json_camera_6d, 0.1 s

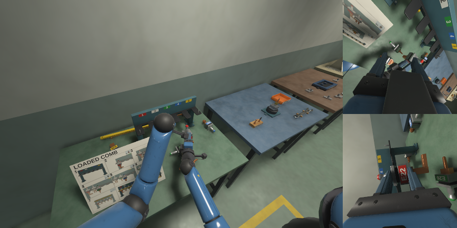R 110 149 844, 14 -49 86, 7 87 49, 42. L -21 109 702, 2 34 94, 51 -81 28, 68. Base. Head -6 42. Camera 874, 0 -74 -67
{"right": {"position": [0.110, 0.149, 0.844], "rotation": [0.988, 0.004, -0.157, 0.074, 0.869, 0.489], "gripper": 0.042}, "left": {"position": [-0.021, 0.109, 0.702], "rotation": [-0.860, -0.473, 0.192, 0.510, -0.813, 0.281], "gripper": 0.068}, "base": [0.000, 0.000, 0.000], "head": [-0.112, 0.738]}

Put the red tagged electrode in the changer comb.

{"right": {"position": [0.086, 0.139, 0.823], "rotation": [0.998, 0.006, -0.066, 0.035, 0.801, 0.597], "gripper": 0.032}, "left": {"position": [0.004, 0.083, 0.705], "rotation": [-0.774, -0.592, 0.224, 0.633, -0.728, 0.264], "gripper": 0.068}, "base": [0.000, 0.000, 0.000], "head": [-0.112, 0.738]}
